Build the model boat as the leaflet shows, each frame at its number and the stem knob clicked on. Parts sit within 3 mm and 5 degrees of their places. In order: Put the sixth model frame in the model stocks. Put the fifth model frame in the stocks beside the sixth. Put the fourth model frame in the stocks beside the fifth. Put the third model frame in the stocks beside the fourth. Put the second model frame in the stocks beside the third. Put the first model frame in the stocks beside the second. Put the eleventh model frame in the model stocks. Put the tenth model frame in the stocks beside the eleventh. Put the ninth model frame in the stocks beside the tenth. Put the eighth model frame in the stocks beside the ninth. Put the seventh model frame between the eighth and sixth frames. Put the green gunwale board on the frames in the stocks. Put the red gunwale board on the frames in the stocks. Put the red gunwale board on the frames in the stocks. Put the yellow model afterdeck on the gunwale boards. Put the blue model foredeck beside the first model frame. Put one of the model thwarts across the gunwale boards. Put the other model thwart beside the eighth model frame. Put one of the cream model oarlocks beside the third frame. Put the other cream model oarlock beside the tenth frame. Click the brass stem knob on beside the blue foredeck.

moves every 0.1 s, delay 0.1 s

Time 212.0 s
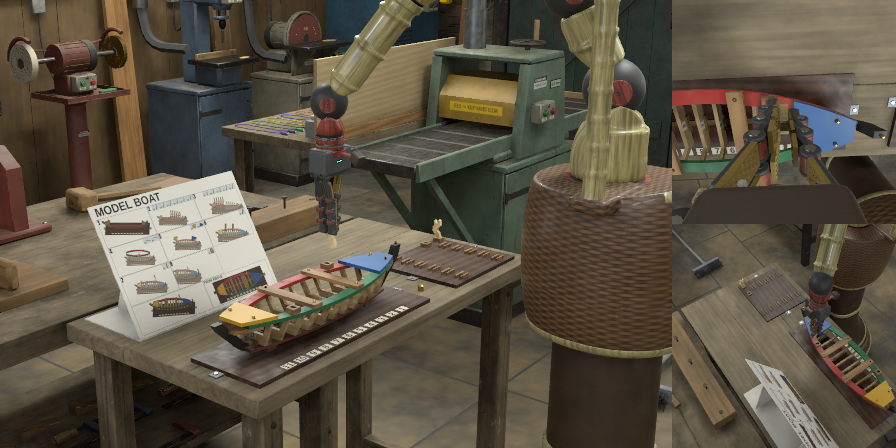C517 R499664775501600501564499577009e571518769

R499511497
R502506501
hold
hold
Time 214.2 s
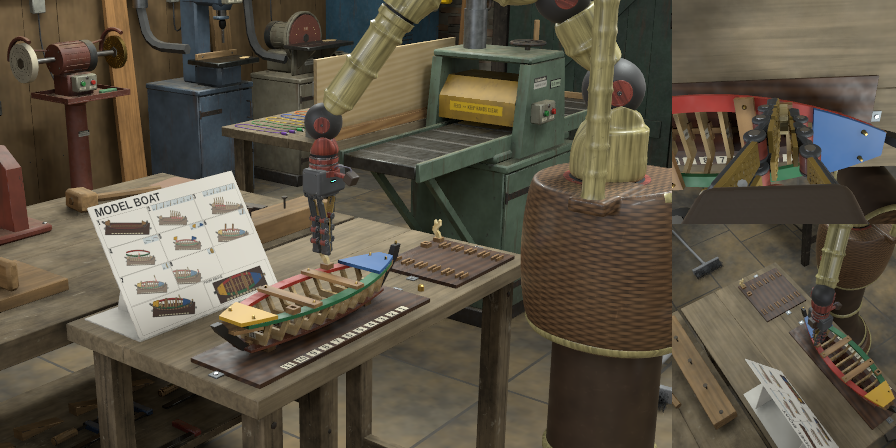C517 R496673772500600499564500577009e566525769

hold
hold
hold
hold
hold
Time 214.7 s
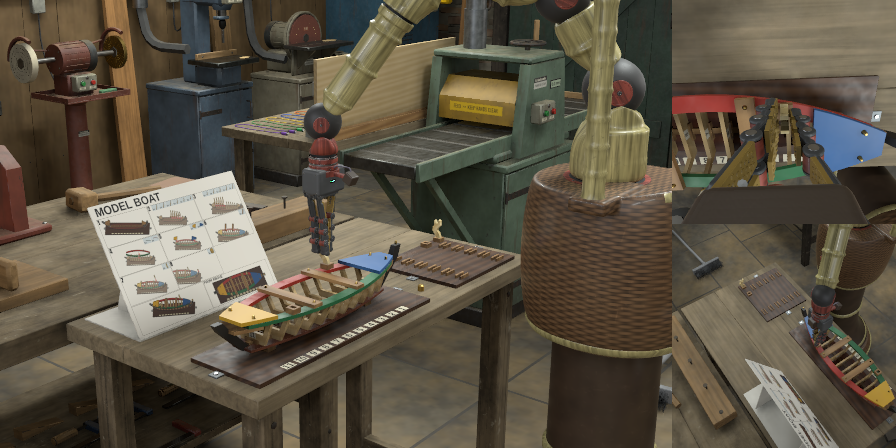C517 R496673772500600499564500577017e566525769

hold
R502497500
R502492500
R502485500
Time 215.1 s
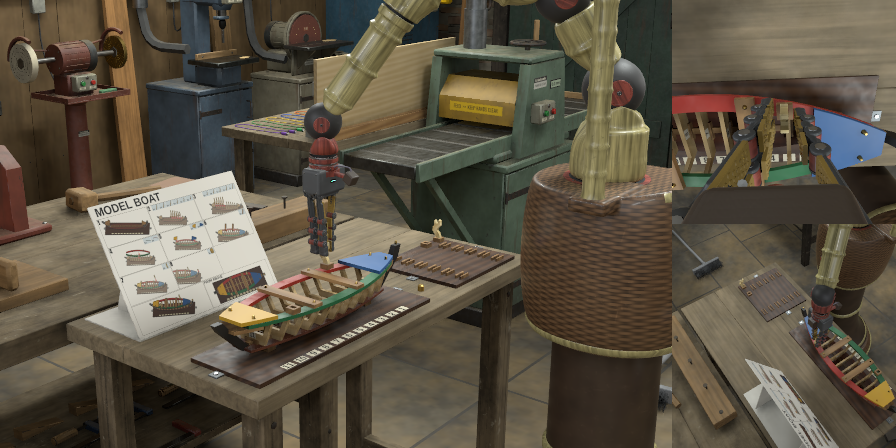C517 R496673772500600499564501577023e566525769

R501476500
R502470501500500500504
R506472507
R512479515500500500500
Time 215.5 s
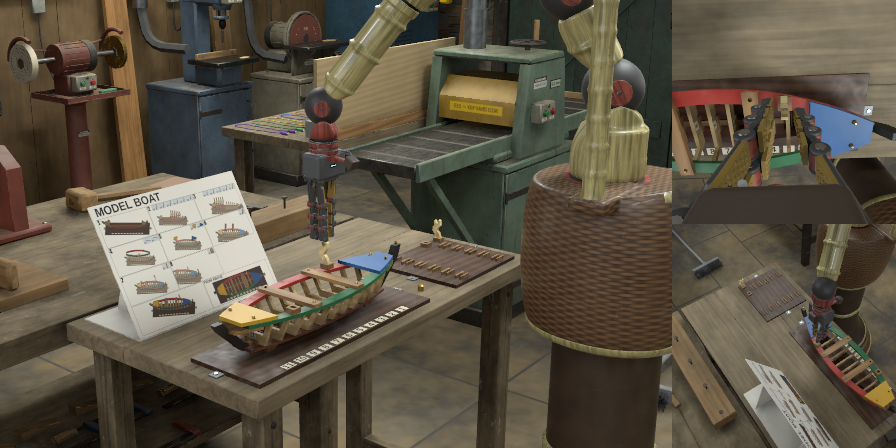C517 R496663773500600499564501577023e570519768

R519487527
R525492538
R529496544
R531498545
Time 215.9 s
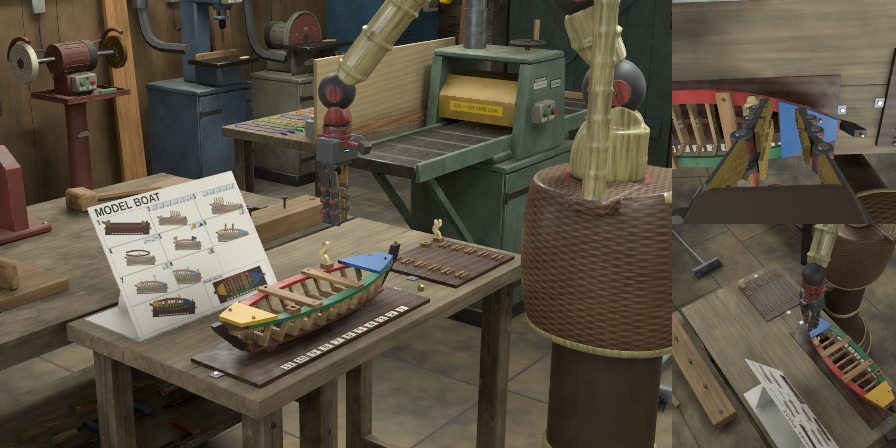C517 R505659786500600499564501577027e576513774

R531501545
R531503544
R531504544
R530504545
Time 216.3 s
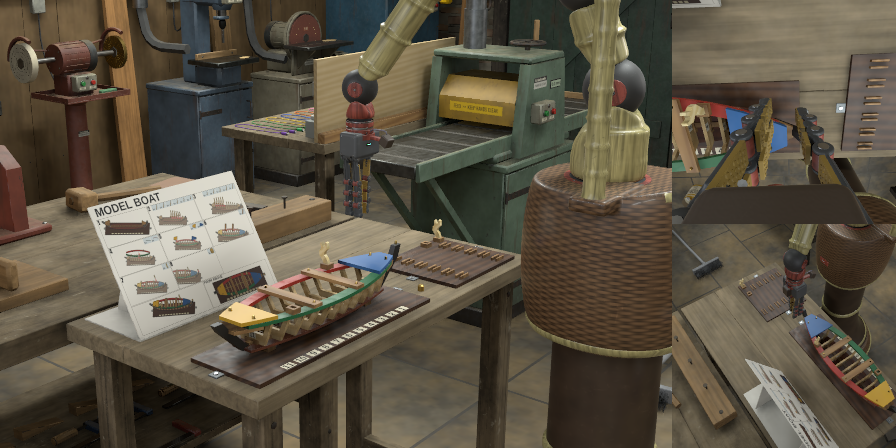C517 R518660805499600499564501577027e582510784

R530505545
R531506545
R531506545
R530506545502500500500
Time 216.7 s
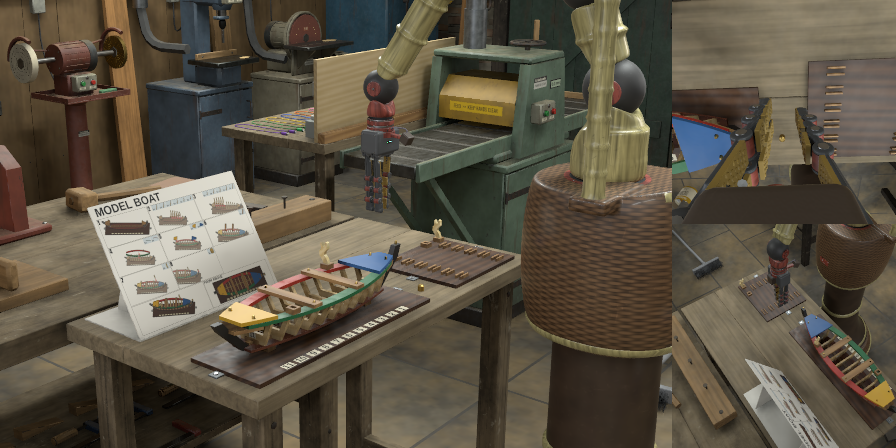C517 R530663824500600499564501577027e588510794

R530506545
R530506544
R530506544
R530507545
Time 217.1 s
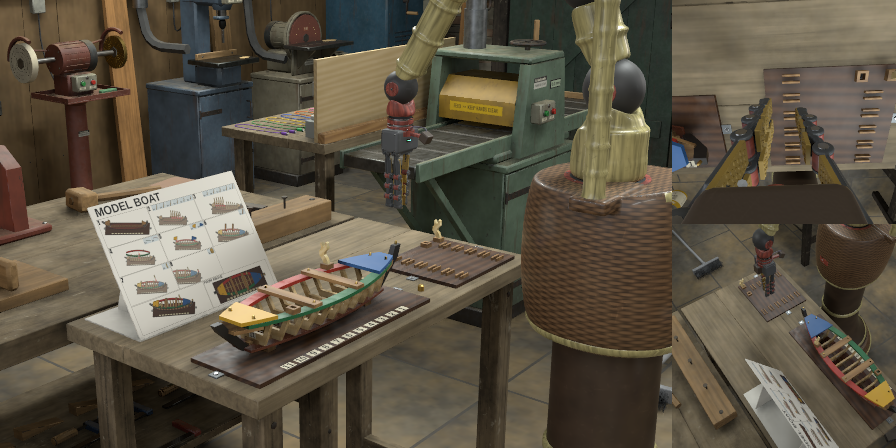C517 R543666844499600500564501577027e593512805

R530508545
R529508545
R529509545
R529511544
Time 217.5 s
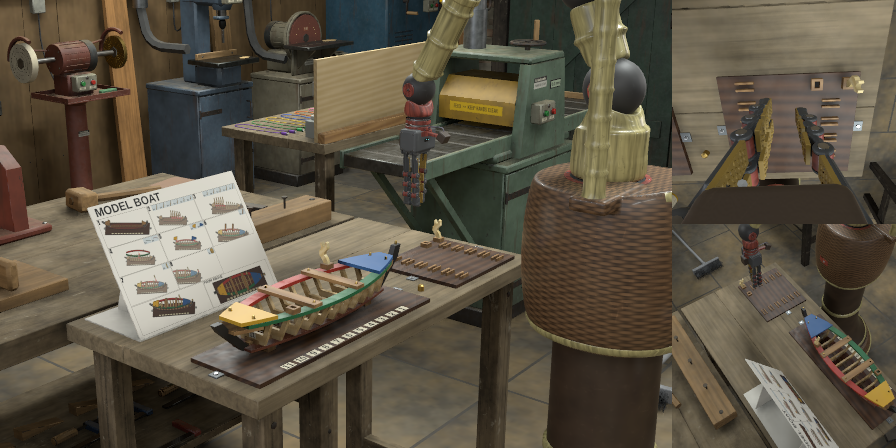C517 R556670863499600500564501577027e598515817

R529514543
R528515542
R523518535
R517519525
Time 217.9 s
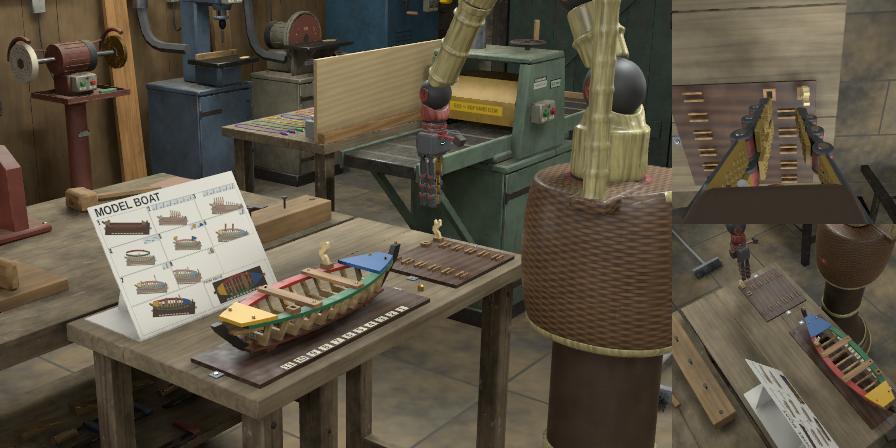C517 R568677881499600500564501577027e604522829

R509517512
R502513503
R500506499
R500501498
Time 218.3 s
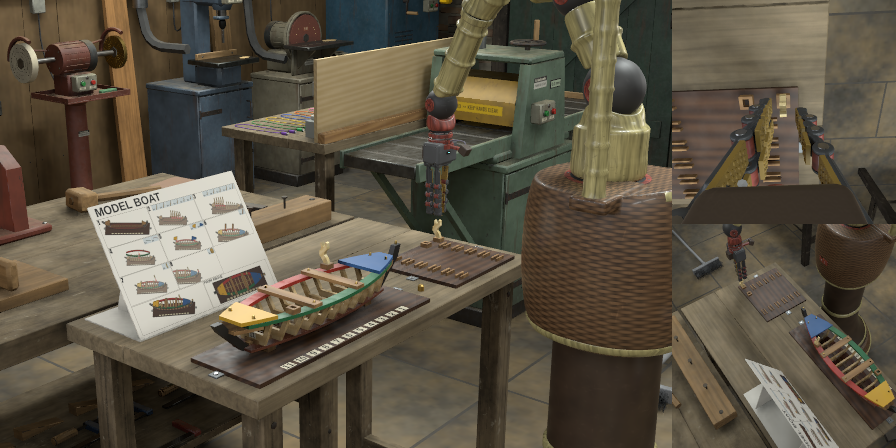C517 R571684887500600500564500577027e605529835

R500498499
hold
hold
hold
hold
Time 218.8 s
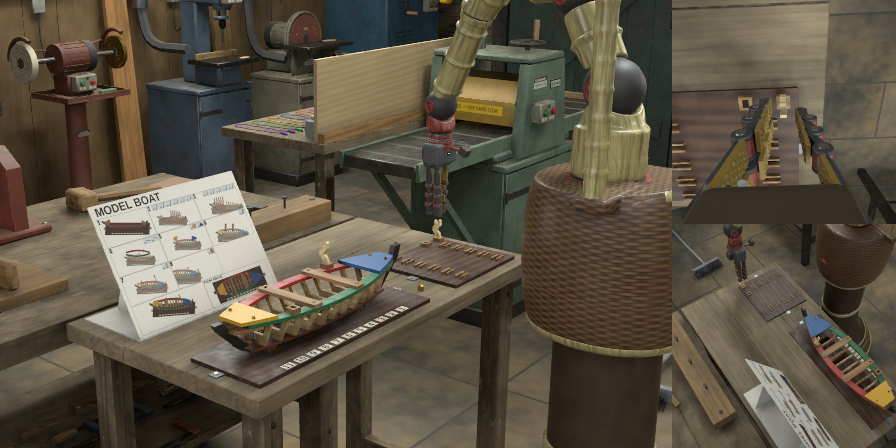C517 R571684887500600500564500577027e605529835

R499498498
hold
hold
hold
R501501499
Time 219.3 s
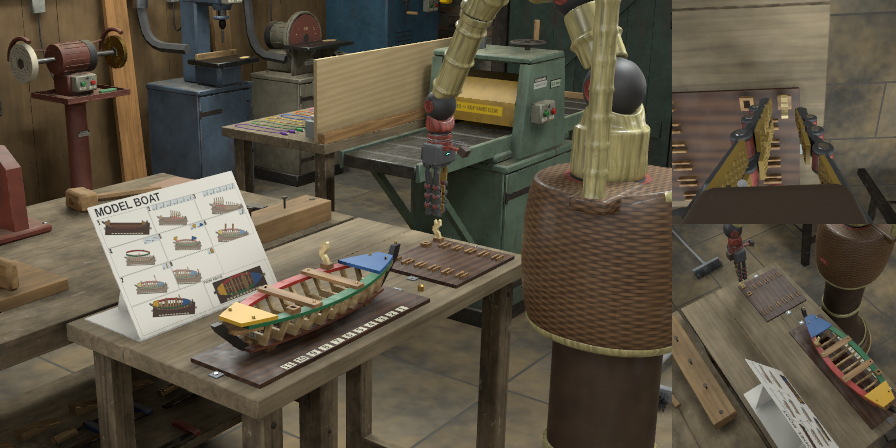C517 R571684886500600500564500577027e604529835

R501505500501499500500
R501510499
R500513499
R500515499
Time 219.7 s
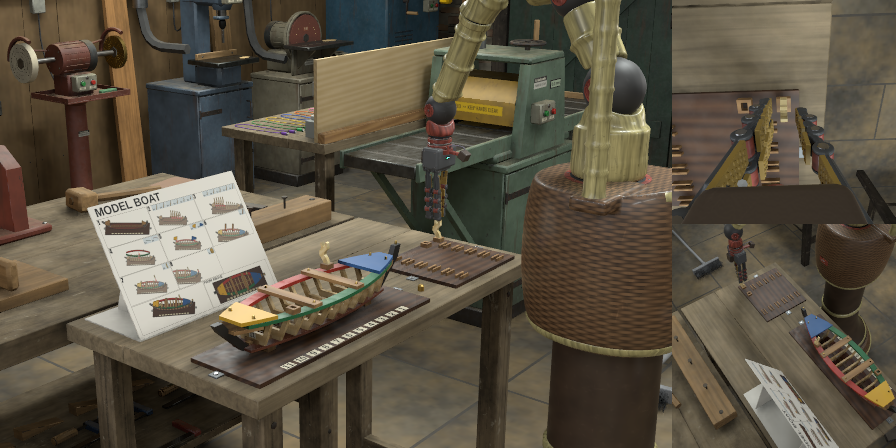C517 R571688887500600501563499578027e604531836

R501514498
R501510499
R501507499500500501473
hold
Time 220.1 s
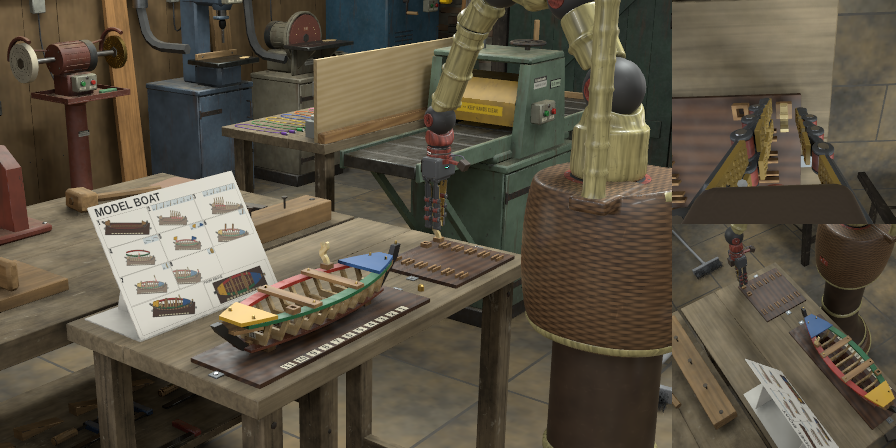C517 R571694887500600501563499578027e602536838

R500499498500500500500
R500498499
hold
hold
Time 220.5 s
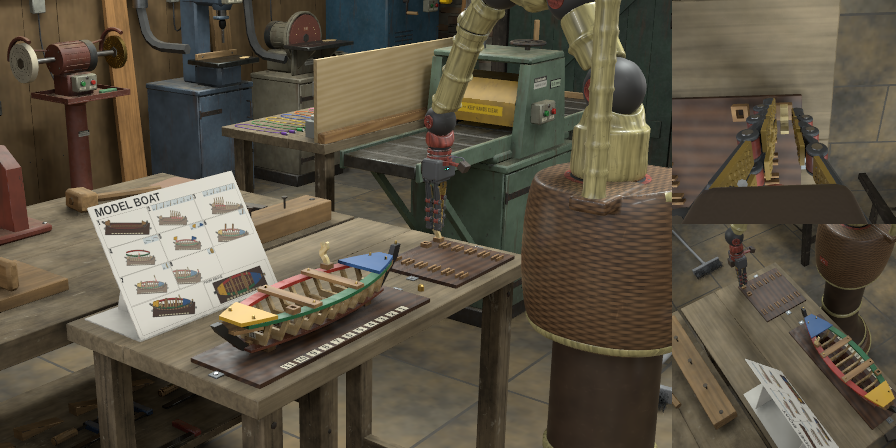C517 R571695887499600501563500578014e602537838

hold
hold
hold
hold
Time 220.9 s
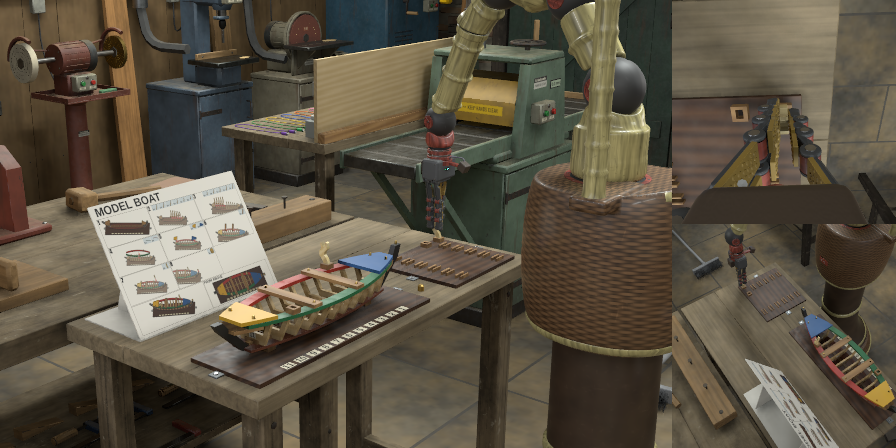C517 R571695887499600501563500578009e602537839

R500497498
R501492499
R501485499
R500476497500499500500
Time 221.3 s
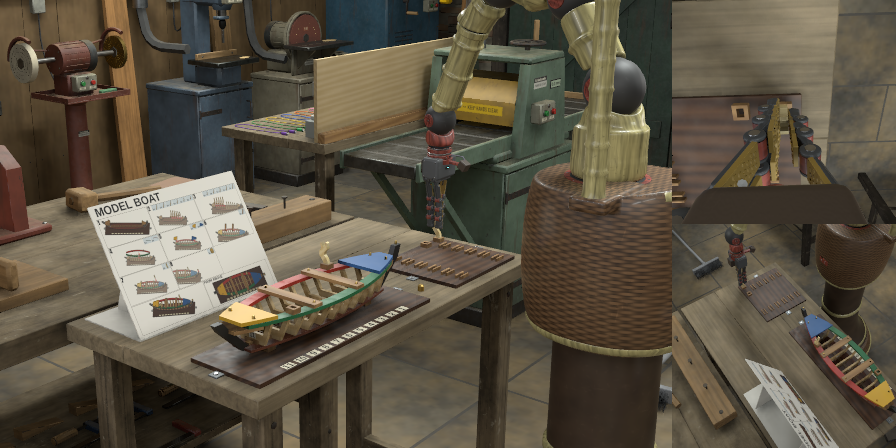C517 R571693887499600501563500578009e602536838

R497471492500497500500
R491470481500491500500
R486473468500485500500
R481477458500480499500
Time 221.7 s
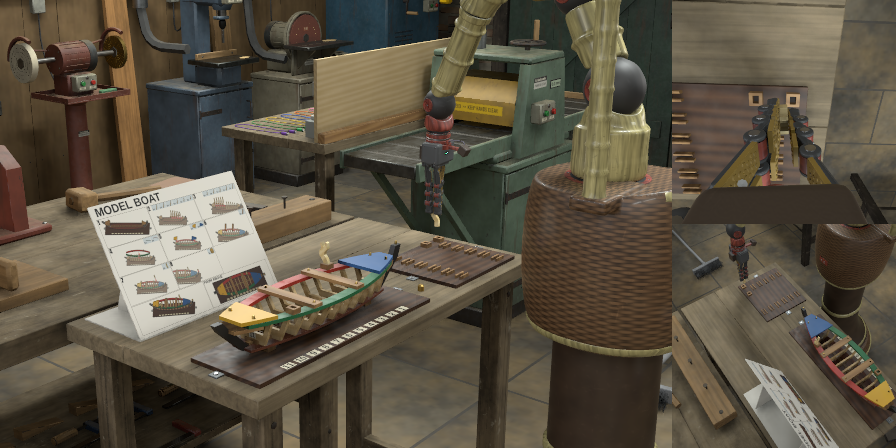C517 R568682881499600501555499583009e604527833

R478481453499477499500
R478485452499476500500
R478488452499476500500
R478490451499476500500
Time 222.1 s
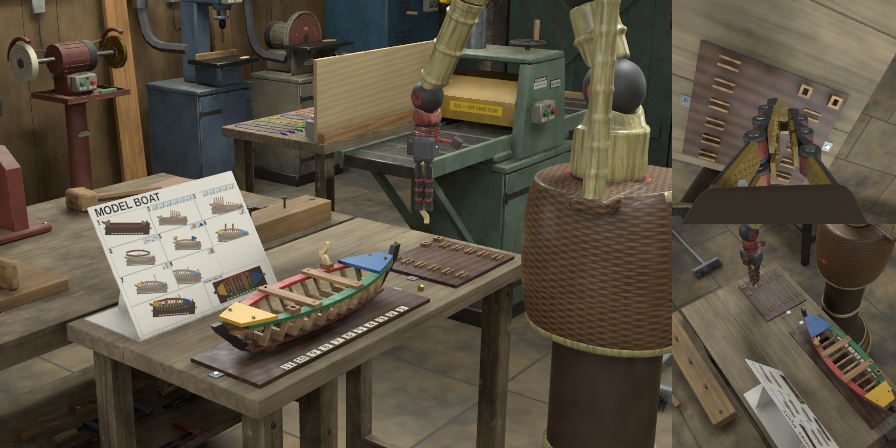C517 R559674862500600502525499597009e600518820

R477491451499476500500
R477493451499476501500
R478493451499476501500
R478494451499476500500
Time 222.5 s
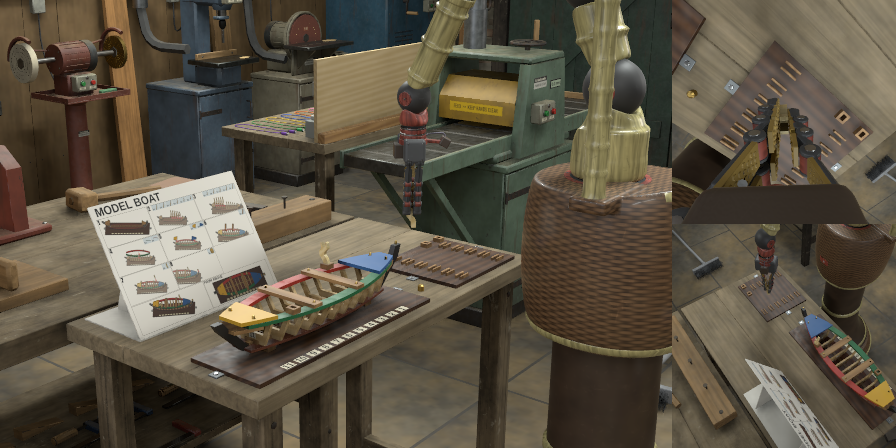C517 R548671841499600501489499599009e594514807

R478493451499476500500
R478494452499476500500
R477494452499475500500
R477494451499475501500
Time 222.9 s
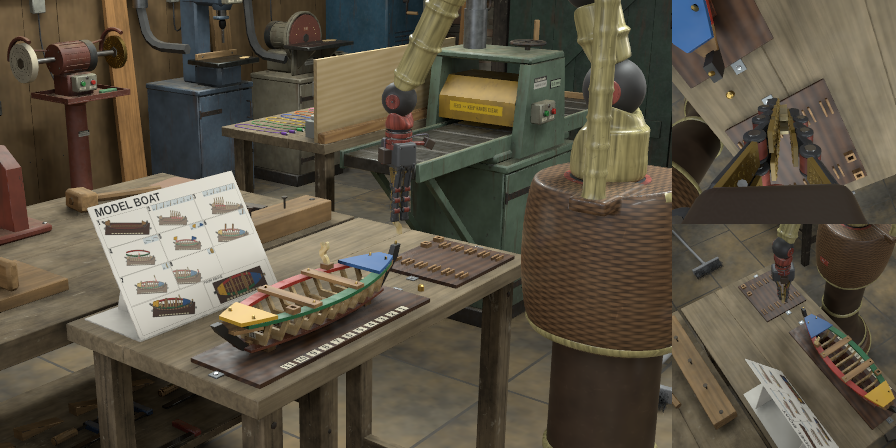C517 R538669820500600501455499589009e589511795

R477493451499476501500
R478493451499476500500
R478494452499476500500
R477494452499476500500
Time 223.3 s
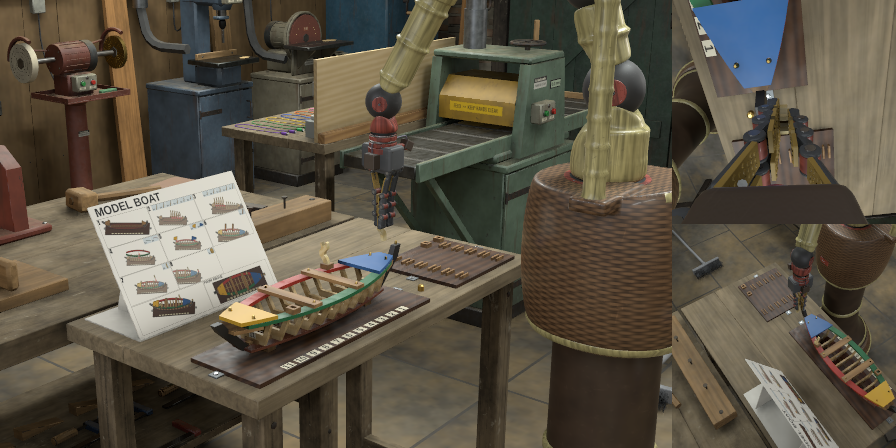C517 R528667799500600501426499567009e585510783

R477494451499476501500
R477493451499475501500
R478494451499475500500
R477493452499476500500
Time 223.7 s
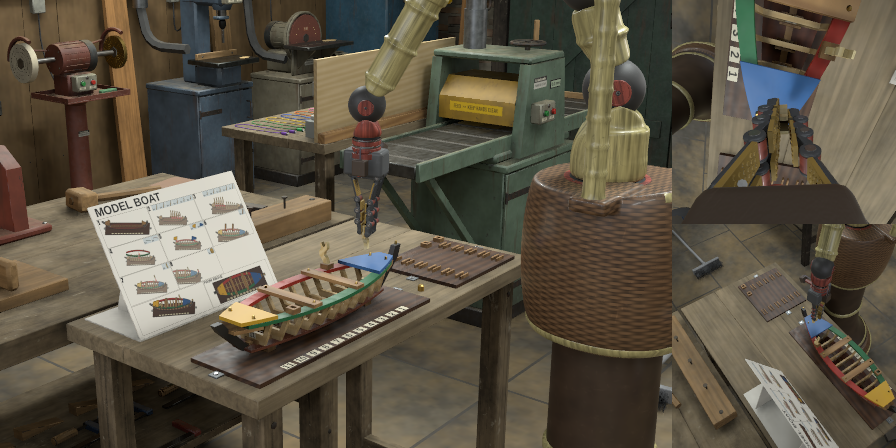C517 R518665778499600501407499537009e581511772

R477494452499476500500
R477494452499476501500
R477494451499476501500
R478494451499476500500
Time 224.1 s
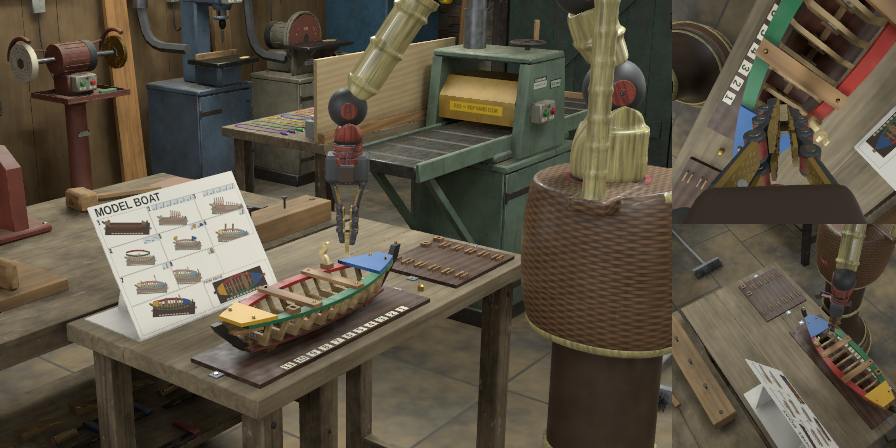C517 R507663757499600501400499502009e577513761

R478493451499476500500
R478495452499476500500
R477495452499476501500
R478497452499476501500
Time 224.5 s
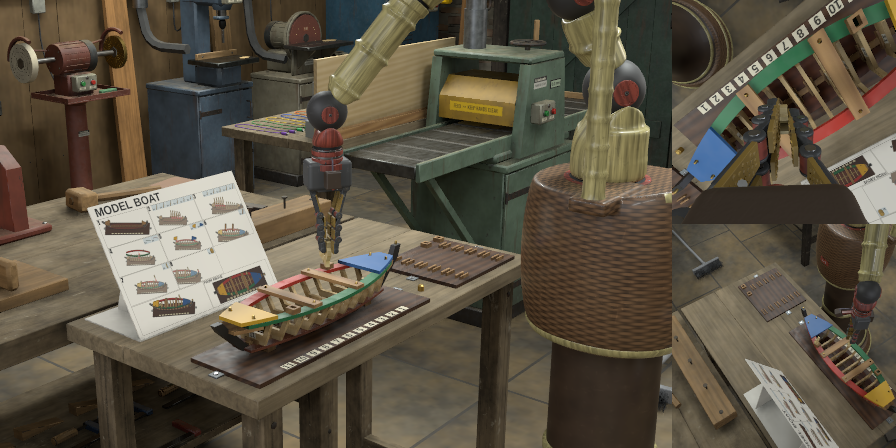C517 R497661735500600500406500466009e572517750

R478498452499476501500
R479501452499476500500
R479503454499477500500
R483508462499481501500
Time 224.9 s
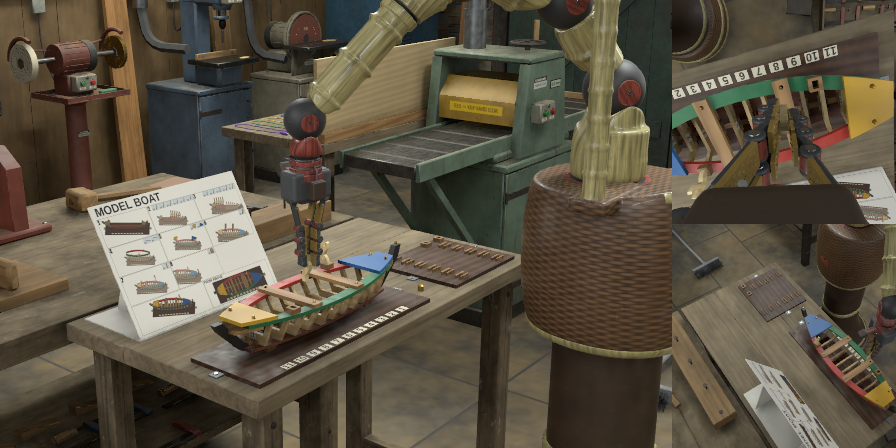C517 R487661714500600500424500435009e567524739

R488512473499487501500
R495513487499493501500
R500511497
R502506501
